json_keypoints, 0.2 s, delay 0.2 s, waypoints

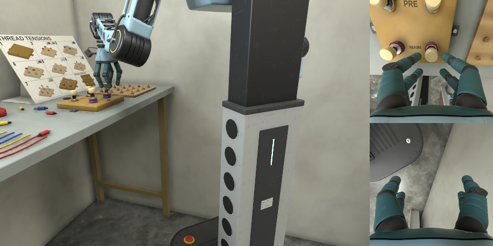R 134 -261 528, 22 -1 -98, 88 -42 20, 112, tips 19 -66 131, 19 66 131, -19 66 131, -19 -66 131. L 355 356 920, 1 -1 -100, 74 -68 1, 36, tips 19 26 131, 19 -26 131, -19 -26 131, -19 26 131. Base. Camera -653 503 1076, 86 -40 -31, -42 -91 -1
{"right": {"points": [107.7, -259.0, 644.8, 75.7, -232.8, 514.3, 192.1, -288.4, 541.1], "thumb": [18.6, -65.9, 131.1], "index": [18.6, 65.7, 131.2], "middle": [-18.6, 65.7, 131.2], "ring": [-18.6, -65.8, 131.2]}, "left": {"points": [354.2, 356.5, 1040.5, 375.4, 336.7, 920.7, 334.2, 374.5, 920.2], "thumb": [18.9, 25.9, 131.2], "index": [18.6, -26.2, 131.0], "middle": [-18.6, -25.7, 131.2], "ring": [-18.6, 25.7, 131.1]}, "base": [0.0, 0.0, 0.000]}

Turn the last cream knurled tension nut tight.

{"right": {"points": [107.6, -260.3, 644.8, 75.9, -232.3, 514.6, 192.1, -288.4, 540.8], "thumb": [18.6, -65.8, 131.2], "ring": [-18.6, -65.7, 131.2]}, "left": {"points": [371.7, 349.2, 1040.5, 399.2, 355.0, 920.6, 344.6, 344.5, 920.4], "thumb": [18.9, 26.2, 131.2], "middle": [-18.6, -25.5, 131.3], "ring": [-18.6, 25.8, 131.3]}, "base": [0.0, 0.0, 0.001]}
